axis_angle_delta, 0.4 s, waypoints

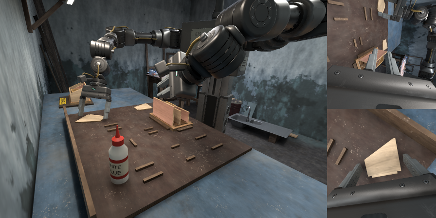R 683 -231 32, 37 20 -91, 48 -88 0, 104. L 627 92 189, -23 -82 -52, -40 -41 82, 22. Base. Camera 990 380 292, -75 -57 -33, -62 78 5

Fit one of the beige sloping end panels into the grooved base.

right position: 0.1 0.1 -0.3; rotation: -0.44 -0.84 -0.33 0.1; gripper: 6.4
left position: 0.0 0.0 0.0
base: 0.0 0.0 0.0
